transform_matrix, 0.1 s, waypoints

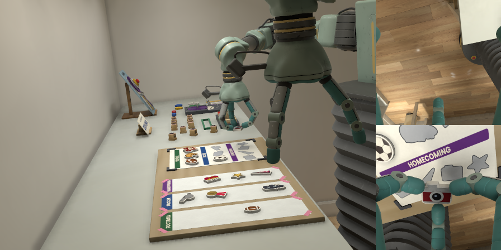R 324 -434 905, 1 0 -100, -93 -36 -1, 33, tips 0 -27 132, 20 11 131, -20 11 131. L 530 273 1058, 0 0 -100, 0 -100 0, 142, tips 0 82 147, 71 -41 147, -71 -41 147. Base. Camera 893 867 1251, -29 -93 -22, -94 32 -11
right matrix: 0.363 -0.932 0.006 0.324 -0.932 -0.363 0.002 -0.434 0.000 -0.006 -1.000 0.905; gripper: 0.033; thumb: 0.000 -0.027 0.132; index: 0.020 0.011 0.131; middle: -0.020 0.011 0.131
left matrix: 1.000 0.000 -0.001 0.530 0.000 -1.000 0.000 0.273 -0.001 0.000 -1.000 1.058; gripper: 0.142; thumb: 0.000 0.082 0.147; index: 0.071 -0.041 0.147; middle: -0.071 -0.041 0.147
base: 0.000 0.000 0.000

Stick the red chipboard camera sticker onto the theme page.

right matrix: 0.473 -0.881 0.003 0.303 -0.881 -0.473 -0.001 -0.450 0.002 -0.002 -1.000 0.891; gripper: 0.018; thumb: 0.000 -0.024 0.130; index: 0.014 0.008 0.128; middle: -0.014 0.008 0.128
left matrix: 1.000 0.000 -0.001 0.530 0.000 -1.000 -0.001 0.274 -0.001 0.001 -1.000 1.057
